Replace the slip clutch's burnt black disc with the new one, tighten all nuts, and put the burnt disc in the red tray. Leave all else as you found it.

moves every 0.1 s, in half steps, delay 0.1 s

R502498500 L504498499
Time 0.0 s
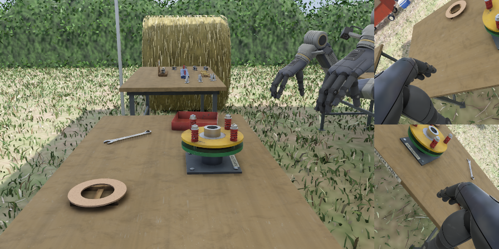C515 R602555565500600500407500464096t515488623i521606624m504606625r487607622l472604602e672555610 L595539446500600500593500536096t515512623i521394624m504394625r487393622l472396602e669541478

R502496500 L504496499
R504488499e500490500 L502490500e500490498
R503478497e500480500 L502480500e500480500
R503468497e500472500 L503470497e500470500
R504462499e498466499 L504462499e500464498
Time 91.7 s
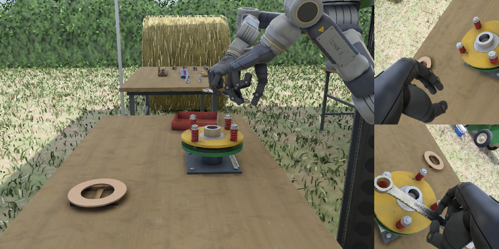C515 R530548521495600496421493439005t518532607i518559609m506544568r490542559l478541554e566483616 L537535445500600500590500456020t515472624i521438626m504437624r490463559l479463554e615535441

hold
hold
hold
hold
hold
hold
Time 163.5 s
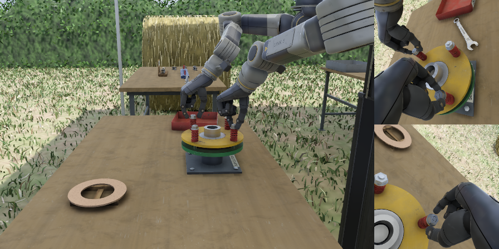C515 R506562515500600500400500491014t515526625i515567625m507543574r490540566l479539560e546489594 L537562486501600500564500423004t514466624i516439625m507456567r490458559l478460554e569491390

R502500501500588500500e466524418 L502502501498408500500t504486495i502514495m500499498r500499498
R502500500500598500500 L500502500498398500500t505485495i503515495m500499498l501500499
R502500500500594500500e477530413 L502502500498404500500
R504500501502556500500 L502500501498440500500
R503498503502518500500
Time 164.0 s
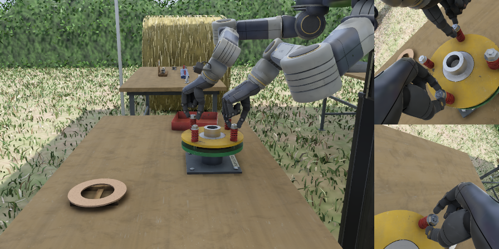C515 R506562514500600500425500566014t515526625i515567625m507543574r490540566l479539560e538496573 L537562486500600501600500495004t514466624i517439625m507455564r490457557l479459552e560513404

Lm500500499r500499499l500499499
R502500501
Rt500506500i500496500 Lt503489497i501511497r500500499
R502500501 Lt501497499i500503499r500501500l500501501
R503498503500498500500t500505500i500496500 Lt500501500i500499500m500500501r500501501
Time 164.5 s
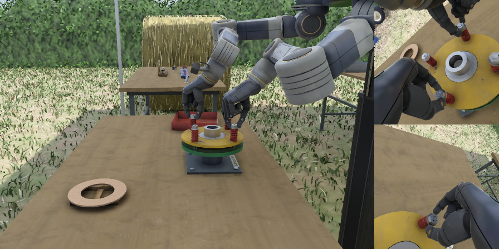C515 R506562514500600500427500569010t515529625i515565625m507543574r490540566l479539560e538496571 L537562486500600501600500499004t514466624i517439625m507455563r490457556l478458551e558515407

R503498503500492500500t500502500i500499500 L502502501498506500500t500502500i500498500
R502500501500478500500t500507498i501493498m500500499r500500499l500501499 L502502500498522500500t500503500i500497500
R500500500500442500500m500500497r500500497l500500498e510480551 L502502500500558498500t500503500i500497500
R500500500500412500500t500508498i501493499l500500497 L502500500500588498500t501503500e554432417
R502500501500406500500m500500497r500500497 L504498499500596500500i501499500
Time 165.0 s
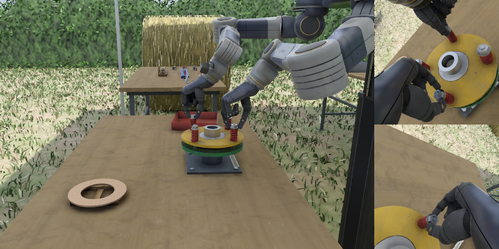C515 R506562515500600500409500542006t516532624i516562625m507543572r490540564l479539558e539494577 L537563486501600500595499469011t514470624i516434625m507455564r490458557l478459552e562512401

R503500503500408500500m500500497r500500497l500501498 L502498500500592500500
R503500503498422500500t500508498i501494498l500501498e535480568 L500500502502578500500e510402481
R502500501498438500500i501493498m500500498r499501498 L498498500502562500500e493400504
R502502501500446500500 L500498500502554501500t500501500i499501500m500501502r500501502l501500501
R502502501500448498500t499508497i501492497r500501499 L500498500502550501500t500502500i499500500m500501505r500502503l501501504
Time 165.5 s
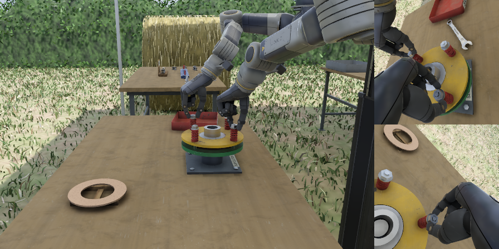C515 R506562515500600500404500471005t516533624i515562625m507544568r490540560l478540555e547487595 L537563486501600499549499413012t515471624i517434625m507455564r490458557l478459552e568486391

R504502501500448498500r500501499l500500499e515474521 L500498500500550500500i498499500m499500506r500503503l500501503e493500506
R504502501500448500500e510458508 L500498502500552500500i499499500m499500505r500502503l500500503
R502502501500448500500 L502498501500552500500m500500502r500500502l500500502
R502500501500450498500 L504498501500552500500m500500502r500500502e489550507
R502500501500450498500 L504498501502552500500m500500502r500500502l500500502
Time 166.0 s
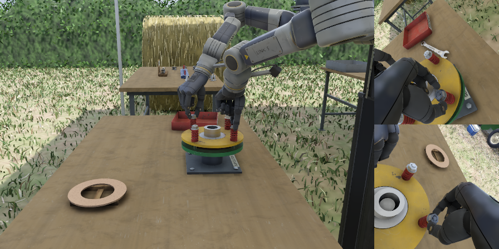C515 R506562515500600501430500429004t515534624i515563625m507544568r490541559l478540554e551479600 L537562485500600499503499400014t515473624i516433625m506456571r490461562l478460557e567488392

R502502501500450500500t500508498i501490497m500501499e507554519 L502500501502550500500r500500502e478530520
R502500501500450500500t501509498i502489497r500500499l501501499e510592524 L502500501500550500500m500500502r500500502
R502500501500450500500e510604514 L500498502498550500500l500501501
R502500500500444500500t501511497i502488497m500500499r500501499e502604493 L500498502499556502500r500499502l501501501
R504500499500428500500t500512496i502487496m500500498r500501499l500500499e491590471 L502500500500572500500
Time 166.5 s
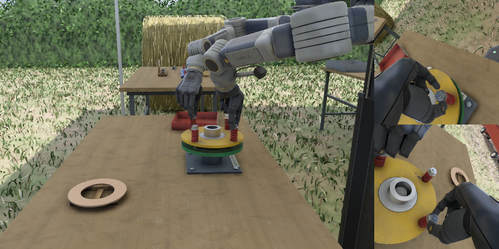C515 R506562515500600500470500405004t516534624i516562625m507545567r490542559l479541553e553493604 L537562486500600500455500411014t515473624i516433625m506456574r490461565l478460559e561495398

R504502501500412500500t500513496i502486496r500501499 L502500500500586500500
R504502501502402500500t501514495i503484495m500500498r500501498l500501499 L502500500500596500500e445504579
R504502501502396500500t502515495i503483494l500501499 L502500500498602500500e446492589
R504502501502394500500m499500498 L504500499498604500500e453486588
R504500501502398500500i502484495l500500499e451476391 L504500499500600500500
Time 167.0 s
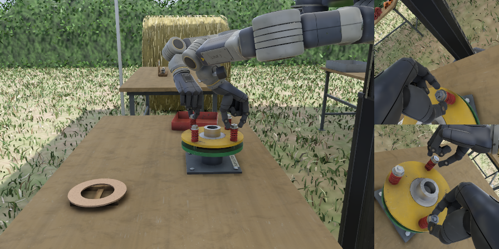C515 R506562515500600499554499416004t514534624i516561625m507545564r490543557l478542552e546506590 L537562486500600500403500477014t515473624i516433625m506456574r490460566l479461559e547497416

R504500501500434500500 L502498501500566500500
R504500501500474502500
hold
Rt504517495
Rt503514496i502489496 Lt500498500i499502500
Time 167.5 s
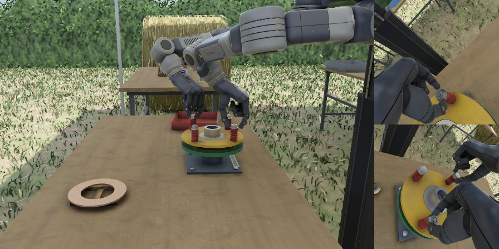C515 R506562515500600498583499444004t514533624i516560625m506544563r490543556l478542551e539503576 L537562486500600500401500516014t515473624i516433625m506456574r490460566l479461559e542495428

Rt501505499i501496499 Lt501497500i500504500
Rt500499500i500501500 L502498500500498500500i500504500
R502502501502508501500t500498500i500502500 L502498500500492500500t500497500i500505500
R502502501502518501500t500498500i499503500 L502500500500482500500i500505500
R500502502502550501500t501497500i500504500e515504546 L504500499500450502500t500497501i500501500e514508464
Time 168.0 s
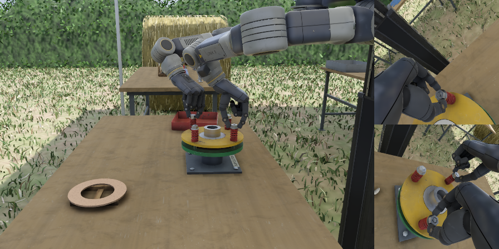C515 R506562515500600499581499441008t513530624i516562625m506544563r490543556l478542551e540503576 L537562486500600500401500512008t515470624i515437626m506456574r490460566l479461559e543495427

R500502502502586501500t502496500i500505500m500498503r500498504l500500502 L502500500500416502500t501499500i501503499
R500500502500604500500t502496500i500504500m500499507r500499504l500499503e546510596 L502500500500398500500t501494498i501508497m500500499r500500498l500500499e542512418
R502498500498606500500t501498500m500501507r500499503l501497504 L502500500500396500500t502495498i501508498m500500497r500500497l500500498
R502498500500598502500i499500500m500501507r500498504l501498505e542486570 L502500500500404500500t502493498i501508498l500500497e551502424
R501496498500588502500m500500505r500498504l500500503e526456549 L501500498502414500500t502492498m500500497r500500498
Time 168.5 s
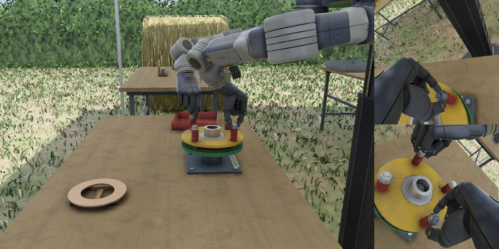C515 R506562515500600500511500401015t515526624i515568625m506544569r490541560l478539555e549505596 L537562486500600499424500435006t514469624i516440625m506456572r491460564l479461558e551497410

R500498500499578502500i500499500l500500503e516440533 L501500498502422500500t503490498i501507498m500500497r500499498l500499498
R502500500498566500500m500500502r500500502 L501500498500434502500t503489498i501508498m500500497r500499498l500499498
R502498500498556500500r500500502e498440500 L503502497500444502500t503489497i501510497m500500497r499499498
R502498500500554500500l501500501e491426488 L504502499500448500500t503488496i502512496r499499497l500500498
R504498499500554500500 L504502499500448500500t503487496i502513496m500500498e518466481
